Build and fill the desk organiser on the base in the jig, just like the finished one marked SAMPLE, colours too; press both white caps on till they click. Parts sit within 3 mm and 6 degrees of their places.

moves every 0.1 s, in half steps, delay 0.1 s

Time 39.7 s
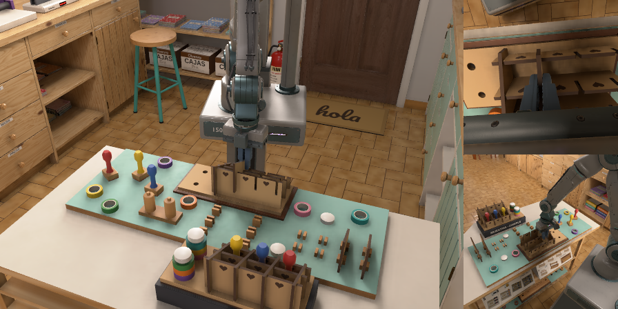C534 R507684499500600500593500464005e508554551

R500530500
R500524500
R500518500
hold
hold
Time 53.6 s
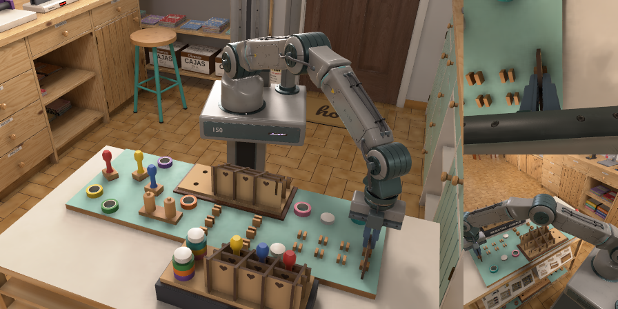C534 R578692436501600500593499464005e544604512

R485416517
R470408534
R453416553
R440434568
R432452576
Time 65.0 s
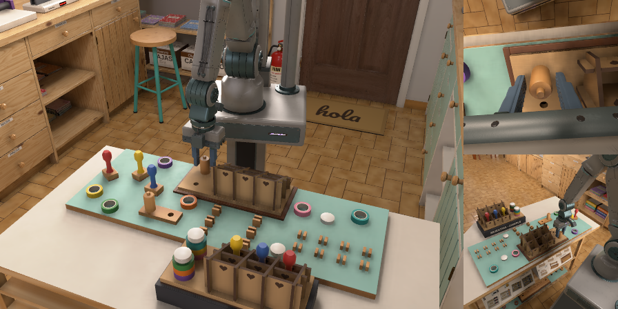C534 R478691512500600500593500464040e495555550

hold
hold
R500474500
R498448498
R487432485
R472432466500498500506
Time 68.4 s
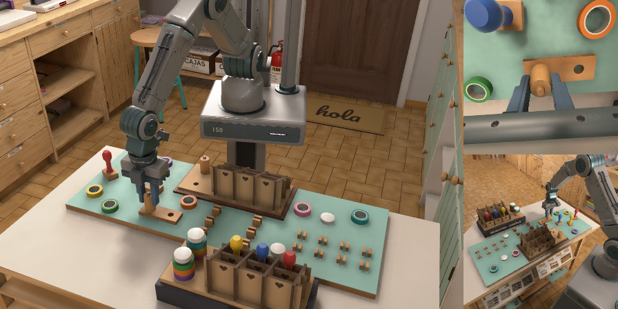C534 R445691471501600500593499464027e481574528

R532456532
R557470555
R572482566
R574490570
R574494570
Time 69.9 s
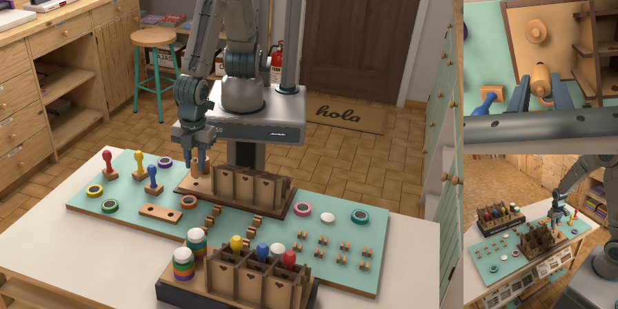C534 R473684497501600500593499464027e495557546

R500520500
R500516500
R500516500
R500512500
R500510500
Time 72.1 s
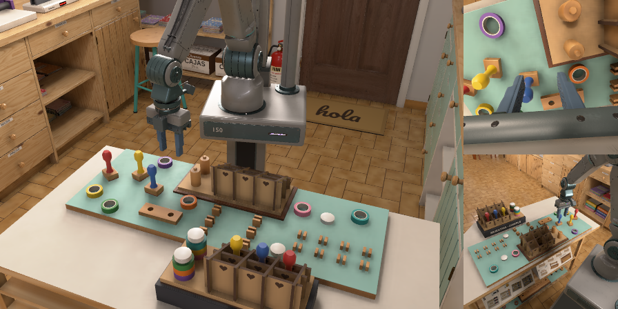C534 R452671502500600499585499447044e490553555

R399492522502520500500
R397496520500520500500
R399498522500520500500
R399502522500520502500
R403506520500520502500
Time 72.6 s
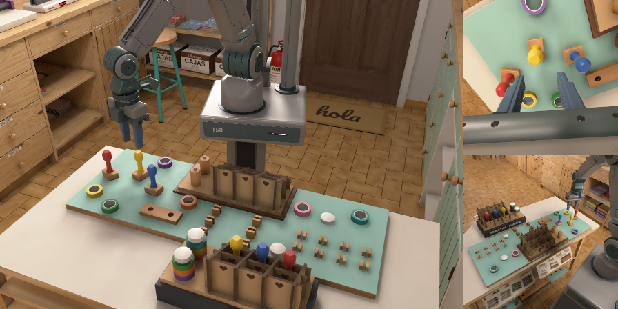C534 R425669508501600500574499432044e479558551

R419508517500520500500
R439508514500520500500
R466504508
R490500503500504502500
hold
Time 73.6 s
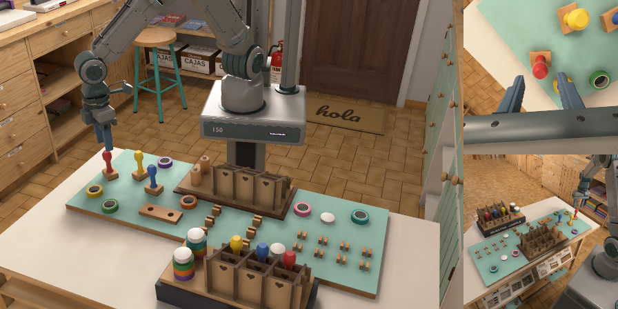C534 R409677511500600500563500422044e469565545

R502534500
R500518500498500500460
R500508500498500500460
R500504500500500500475
hold
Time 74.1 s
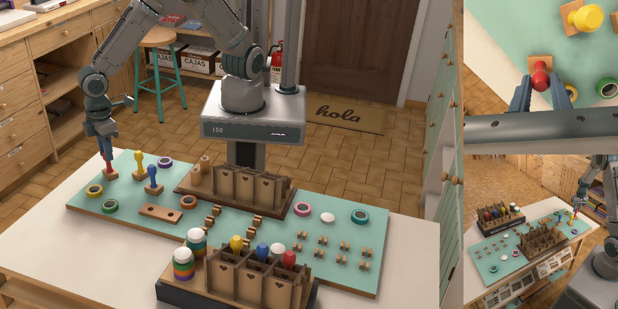C534 R409684511500600499563499422025e467567543

hold
hold
R500478500
R502446500
R504414500500494500500
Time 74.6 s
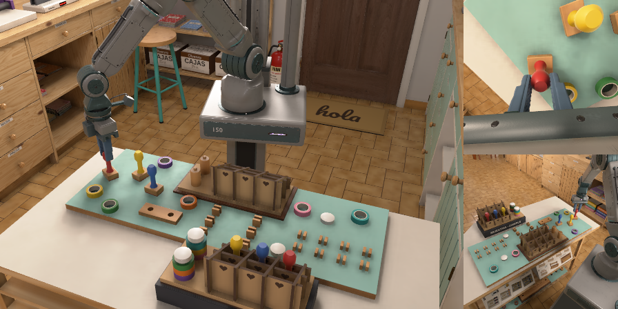C534 R409681511500600500563500422025e469565545

R512400501500490500500
R538406496500488500500
R568422490500488500500
R591442485502488500500
R599458484502488500500
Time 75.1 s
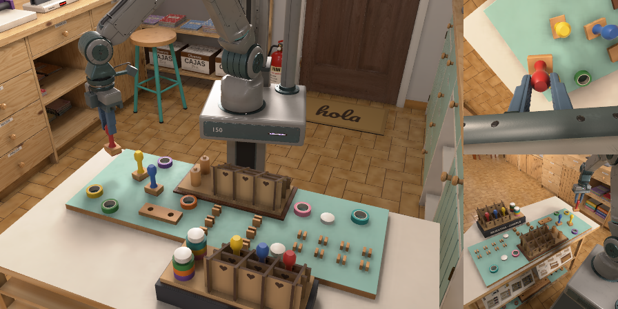C534 R419658509500600499570500428025e482554556

R603470484500488500500
R607476484500488498500
R607482482500488498500
R609486479500488498500
R609490481500488500500
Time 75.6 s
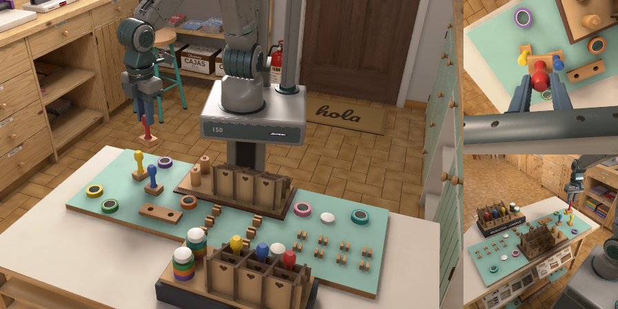C534 R447651504500600500577500437025e495548567

R609494483500486500500
R607498484500486500500
R609500481500488498500
R609502481500488498500
R609504481500488498500
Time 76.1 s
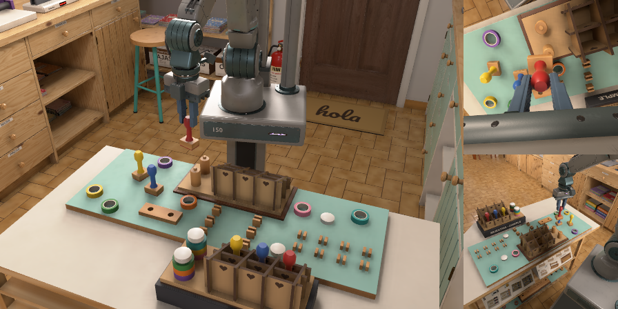C534 R476650500500600500584500446025e501547572

R609508481500488500500
R609512481500488500500
R609516481500488500500
R607518482500488498500
R605524482500486498500
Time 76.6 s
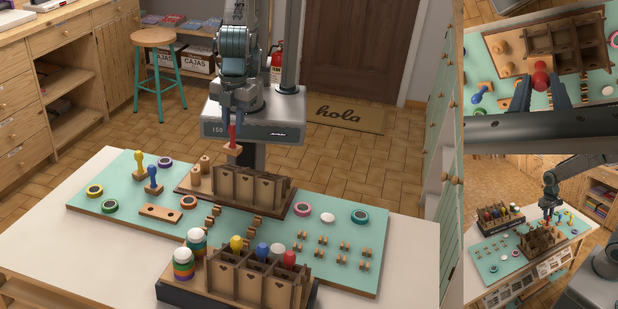C534 R505653495500600500590500456025e506547569

R601528484500486498500
R585528485500488500500
R562524490500490500500
R532516494500492498500
R510506497
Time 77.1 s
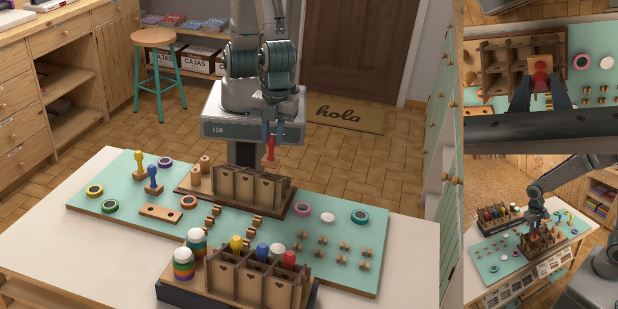C534 R526660491500600500594500466025e511550561

hold
hold
R500512500
R500526500
R500544500
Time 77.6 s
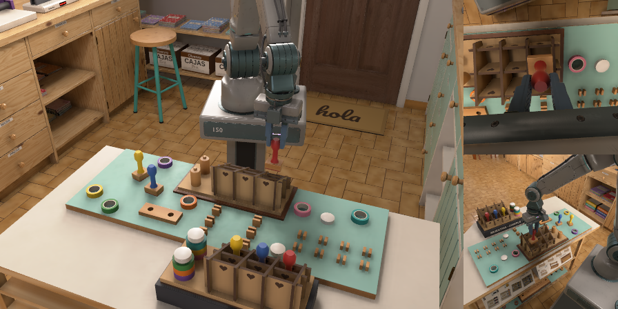C534 R527662491501600500594499467025e511550560

R500556500
R500562500
R500560500
R500548500
R498532500
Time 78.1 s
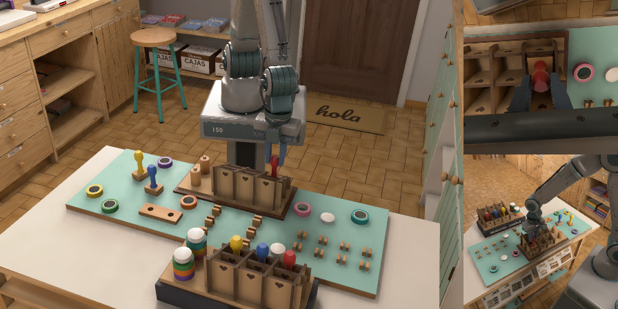C534 R527676491501600501594500467025e513554550

R498514500
R500504502
hold
hold
R500502500500500500512
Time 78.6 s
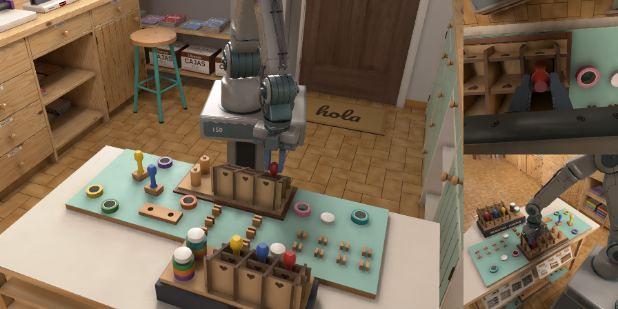C534 R527679491500600500594500467025e513555549

hold
hold
hold
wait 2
R500472500
R494448500
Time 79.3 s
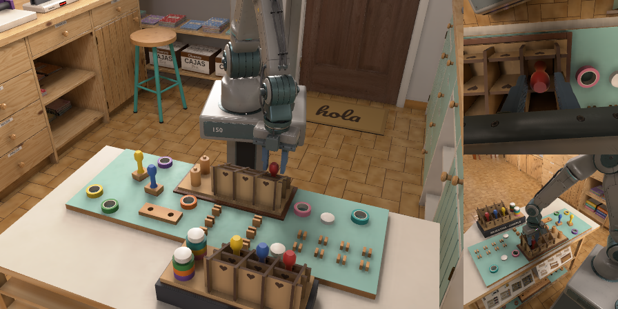C534 R527679491500600500594500467037e513554550

R464442502
R432452502500502500507
R406468502
R396482502
R394492504
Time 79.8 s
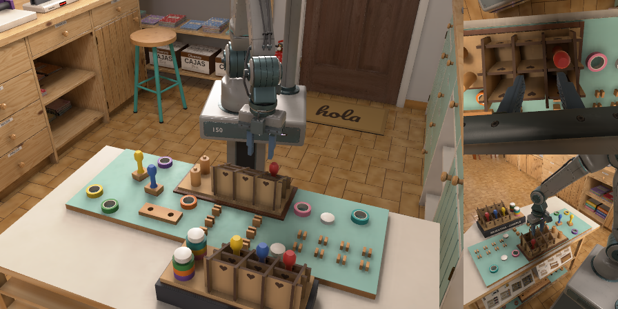C534 R512667492501600500594499466044e506550559

R392496502
R392498502
R392500502
R394502502500502502500
R394504502
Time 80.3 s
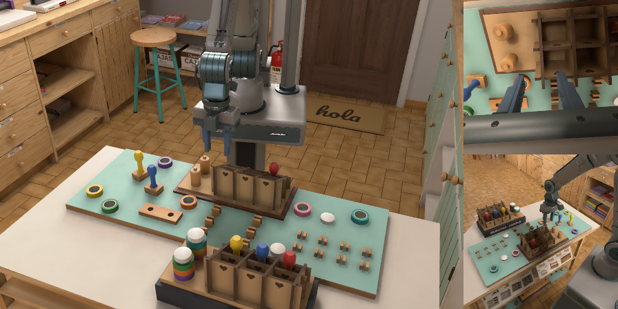C534 R483666492501600500594499466044e498551558

R394506502
R392508502
R392510504500502500500
R398514504
R416516503
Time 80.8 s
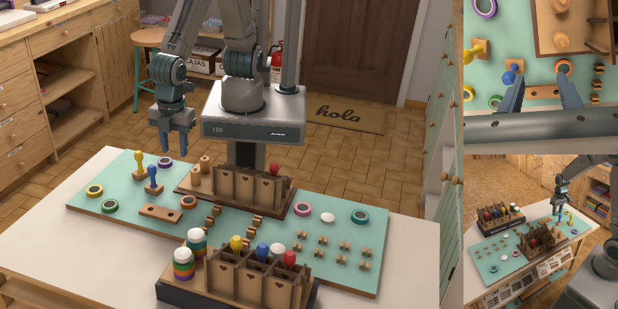C534 R455668493501600500593499464044e488555552

R436514502
R466508500
hold
R500500498
hold
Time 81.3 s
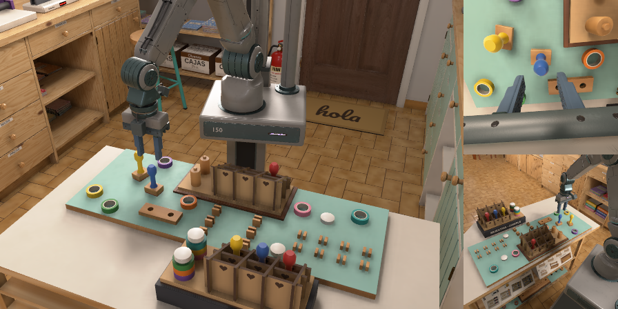C534 R444671494500600500593499464044e484557550

R500504500
R500522500
R500544500
R500556500
R500552500
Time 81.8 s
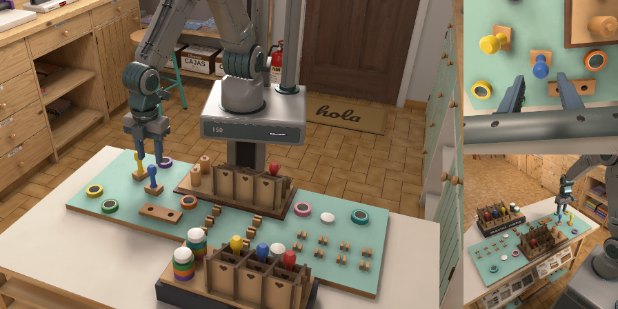C534 R444677493500600500593500464044e482559546

R500534500
R500518500
R500506500
R500502500
hold
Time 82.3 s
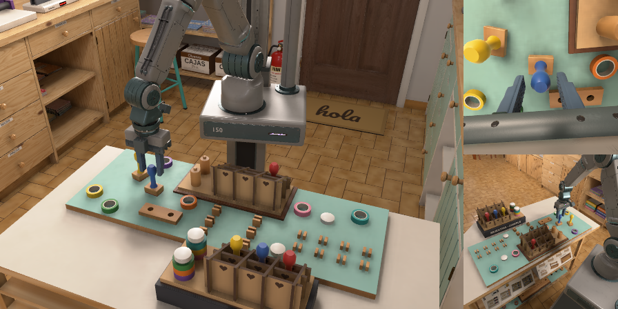C534 R444684493500600500593500464044e480562543

R500500500500500500460
R500500500500500500460
R500502500500500500464
hold
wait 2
R502476500
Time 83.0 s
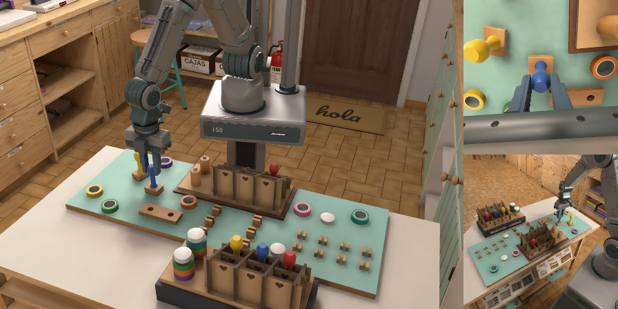C534 R444684493500600500593500464025e480562543

R504448500500498500500
R516420501500496500500
R530408504500496500500
R550410503
R566420504502498500500
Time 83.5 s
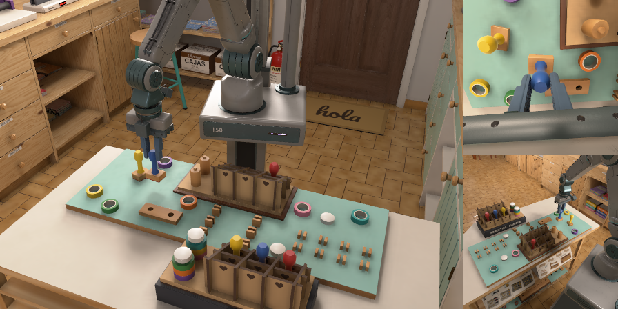C534 R448667494500600499594500466025e488554555

R580436503502496500500
R588450505500496500500
R596462504500496498500
R602474504
R604486504500496500500
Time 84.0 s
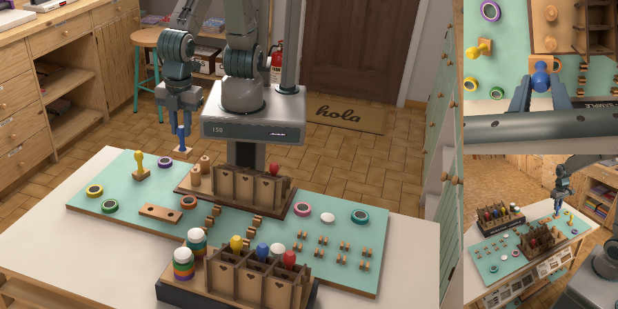C534 R471652494500600499595500469025e498548567

R605494506500496500500
R605502506
R602512504500496498500
R600524502
R596532502500496500500
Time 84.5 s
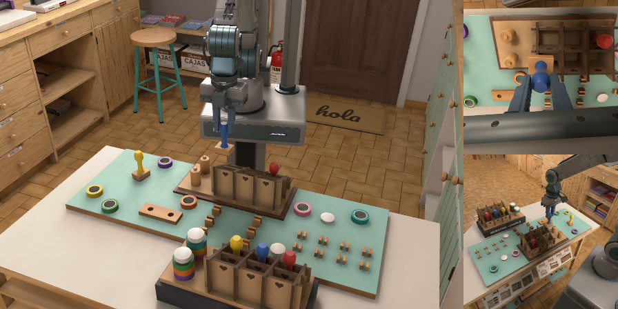C534 R499653496500600500596500472025e504547570

R576536503500496500500
R554534503
R526522502500498498500
R510506499
hold
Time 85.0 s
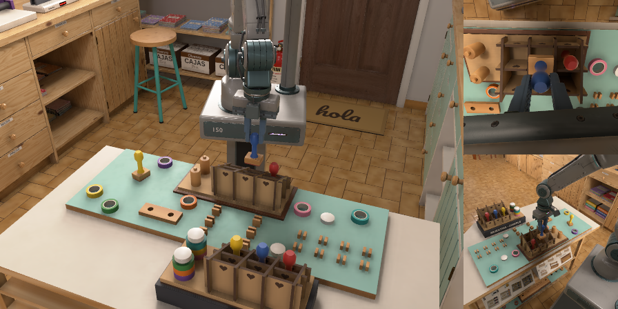C534 R514660496500600500597500475025e506548567

hold
R498516498
R498532498
R498548500
R498556500
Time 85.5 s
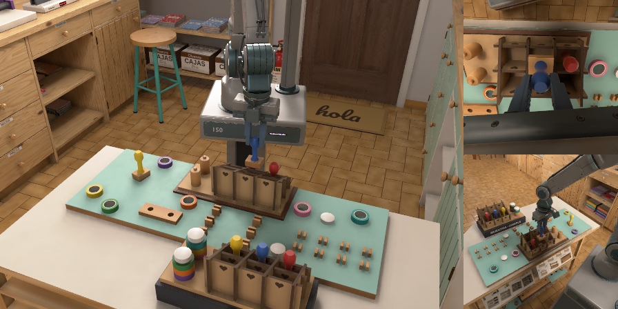C534 R513665496500600500597500475025e506549562

R500562500
R500560498
R500548500
R500532502
R500516502
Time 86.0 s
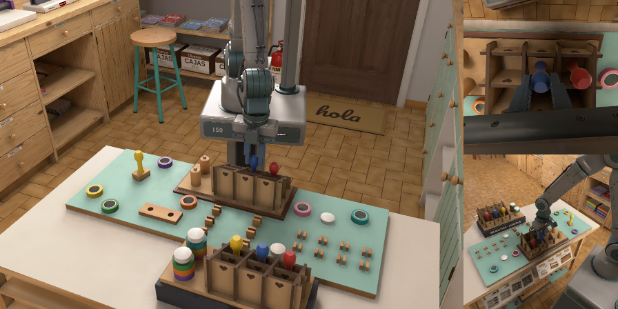C534 R513679496500600500597500475025e507553553

hold
hold
R500506500502498500512
hold
hold
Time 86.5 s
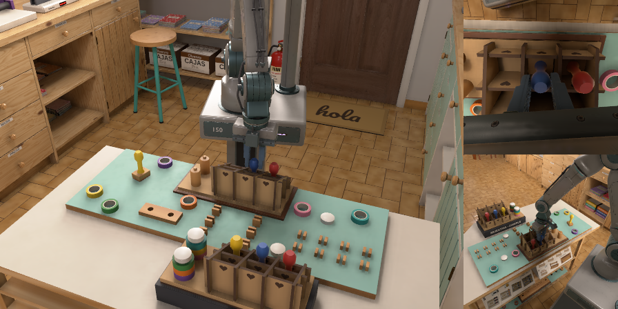C534 R513680496500600500597500475037e507553552

hold
hold
R500498500
hold
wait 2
R500472500
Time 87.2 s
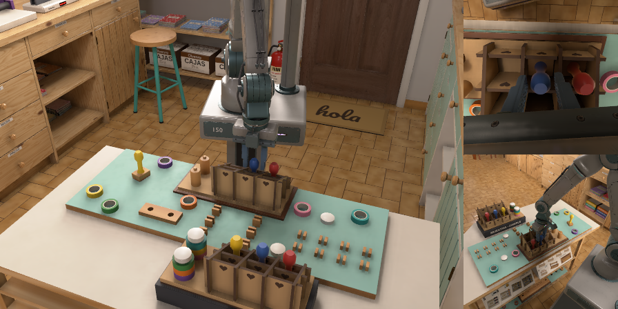C534 R513680496500600500597500475037e507553552

R494444500500498500500
R474430506498486500500
R449438511500472500507
R419458515502466500500
R399478518502464500500
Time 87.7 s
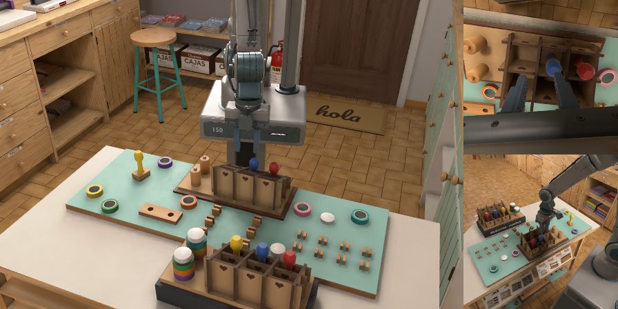C534 R504666498500600500600500492044e503548564

R391492519500464500500
R391496519500464500500
R389498521500464500500
R389502519500464500500
R391504519500464500500
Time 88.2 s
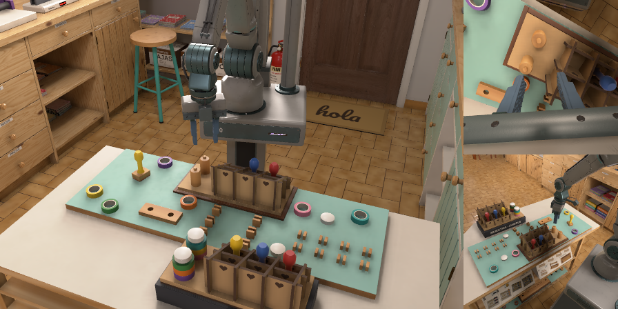C534 R474665503501600500597499525044e496548566

R391506519500464502500
R391508519500464502500
R391510521500464502500
R391514519500464500500
R395518518500464500500
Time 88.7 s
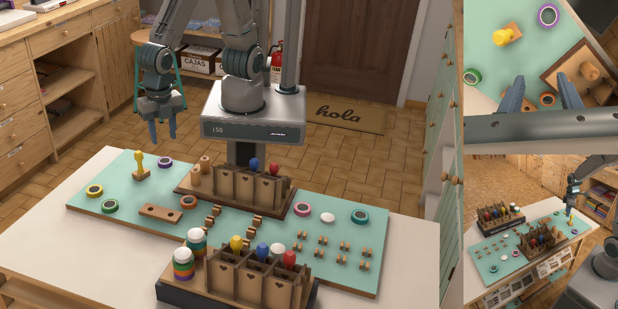C534 R446667508501600500584499555044e485551563

R413520515500464502500
R437518512500466502500
R468512506500478500500
R488504501
R500500500
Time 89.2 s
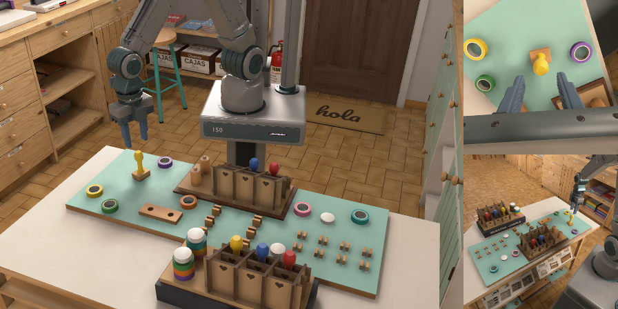C534 R431671510501600500569499572044e476555560

R502500500500500502500
R500500500
hold
R500502500
R500524500
R502546500
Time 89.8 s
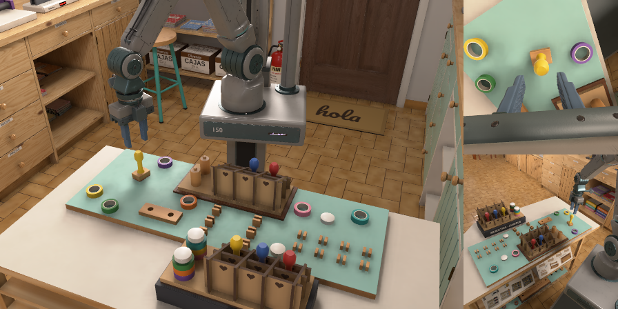C534 R431671510500600500569500572044e476555559

R500554500
R500550500
R500534502
R500520500
hold
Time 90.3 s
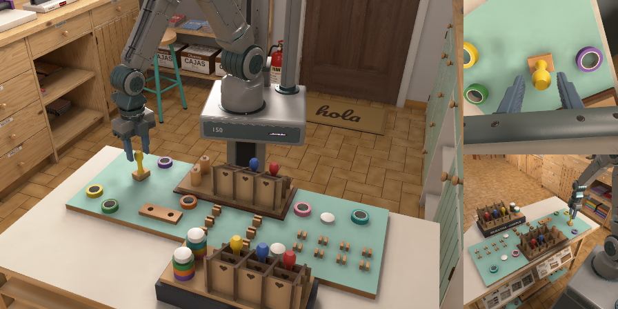C534 R432683511501600500569500572044e471559554

R500502500
hold
R500500500500500500460
R500502500500500500460
R500502500500500500467
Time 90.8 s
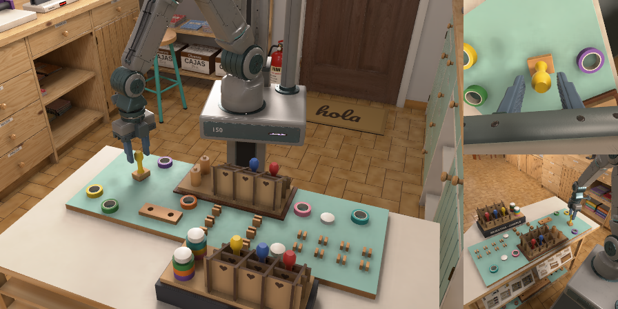C534 R432684511501600500569500572025e471559554

hold
hold
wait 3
R502478500500516500500
R508452500500532500500
R530432496500538500500
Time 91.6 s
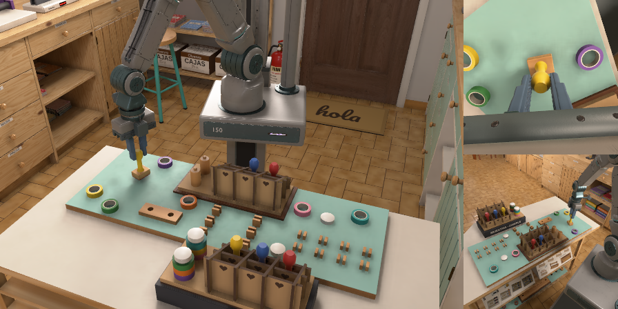C534 R432679511500600500577500564025e474557556

R552428493500538500500
R570436492500538500500
R581448489500538500500
R587460489500538500500
R591468487500538498500
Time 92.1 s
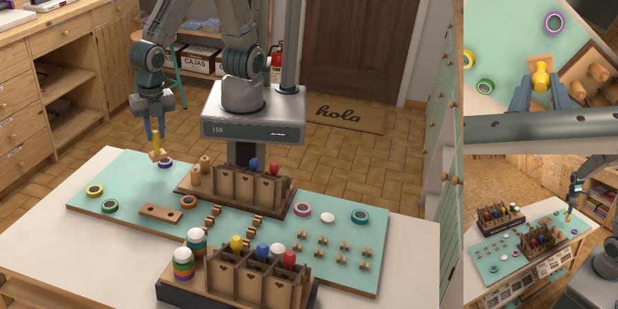C534 R450664508500600499594500534025e489550565

R593474488500538498500
R595478488500538500500
R595482488500538500500
R595486486500538500500
R597490486500538498500
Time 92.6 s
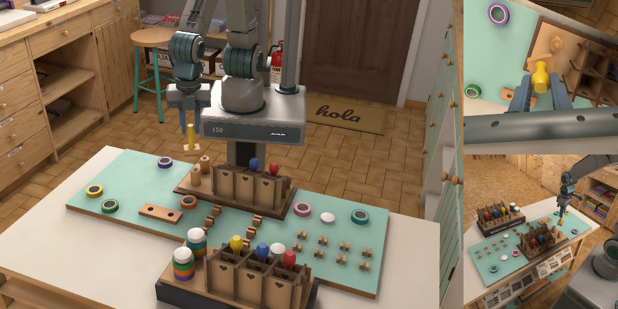C534 R476658505500600500600500500025e499547572

R597490486500538498500
R597492488500538500500
R591498489500538500500
R566512490500538498500
R534524494500536498500
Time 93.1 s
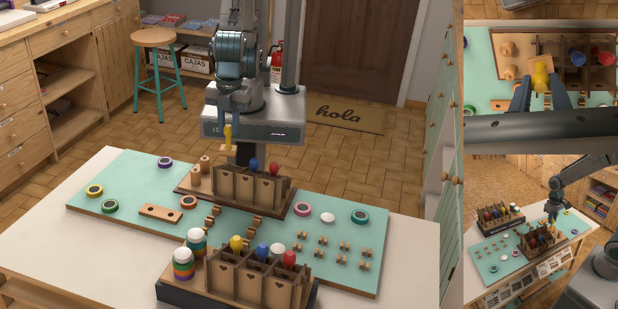C534 R499658502500600500594500466025e504546573

R510520497500524498500
R502508500
hold
hold
R500512500500502500500
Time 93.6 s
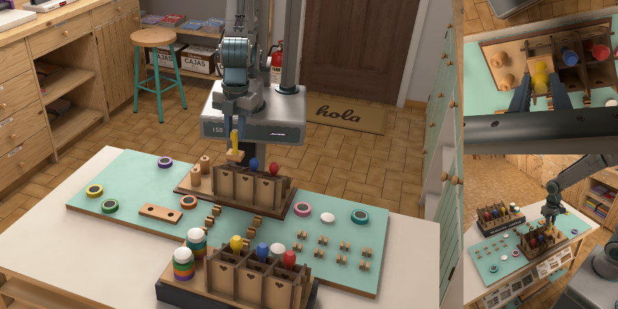C534 R500660501501600500590499456025e504547571

R500528500500504500500
R500546500
R500556500
R500562500
R500560498
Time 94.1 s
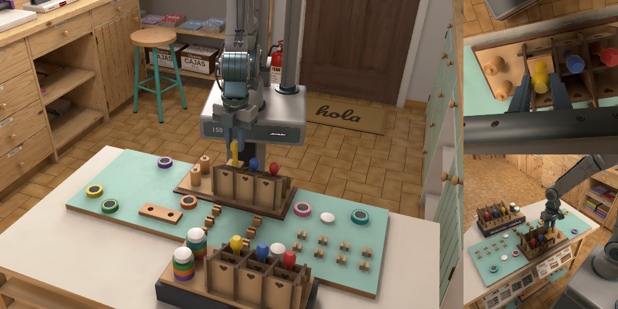C534 R500672501501600500589500454025e503549562

R500548500
R500532500
R500516502
hold
hold
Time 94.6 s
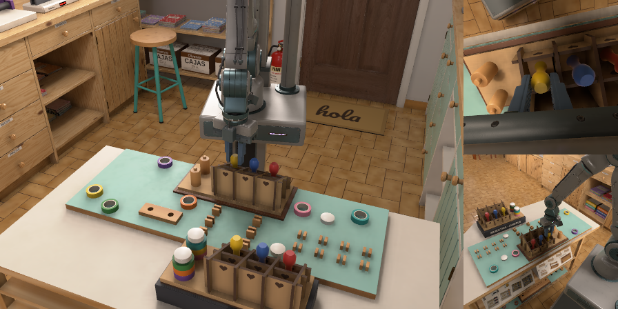C534 R500680501500600500589499454025e502551556

R500504500500500500512
hold
hold
hold
hold
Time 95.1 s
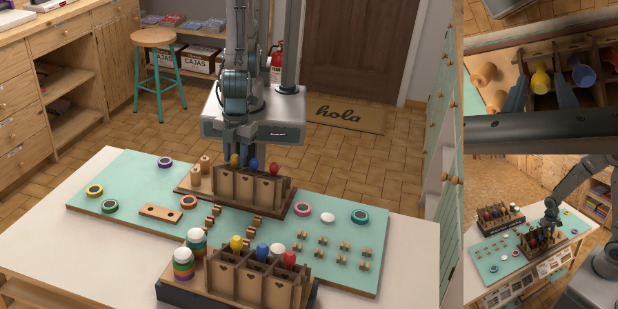C534 R500680501500600500589500454037e502552556

hold
R500478500
R500454500500502500500
R508436496500516500500
R521434487500528500526
R544452473500534500500
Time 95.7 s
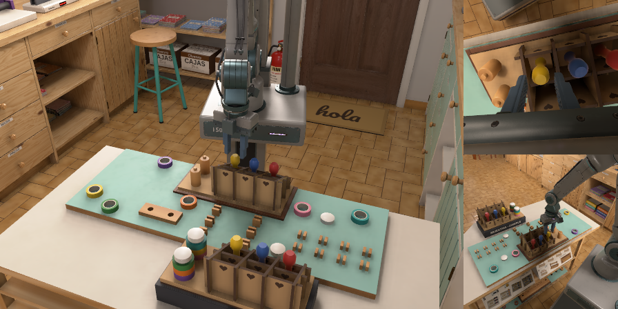C534 R502670501500600500585499448037e504549564

R564474462500536500500
R573492454500538500500
R575500453500536500500
R575506453500536500500
R575510453500536500500
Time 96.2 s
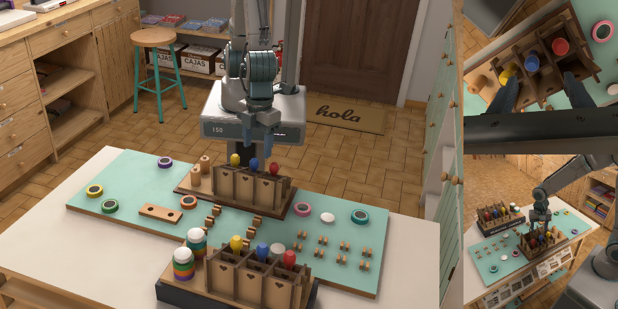C534 R519665490500600500564500423063e510551557

R573516454500536500500
R571522456500536498500
R570532458500536498500
R566540460498536500500
R556554467498536500500
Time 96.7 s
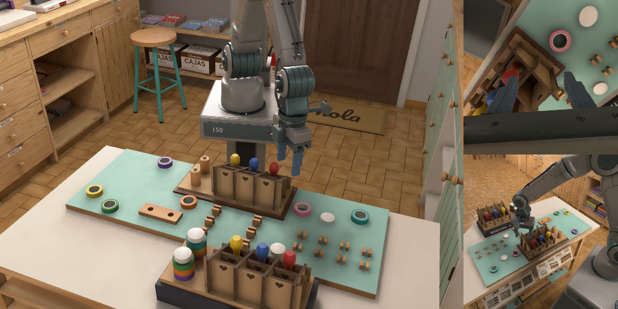C534 R538672478500600501535501406063e520559543

R543564475498536500500
R523564485500536500500
R508550494500534500500
R500528500498520498500
R498510502498508498500
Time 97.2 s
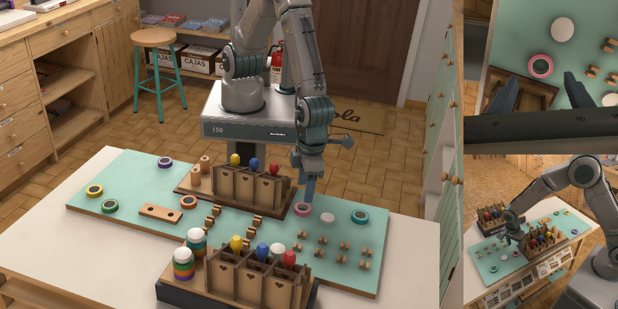C534 R545686474500600501504501400063e527566535

hold
hold
R498522500
R498546500
R498558498
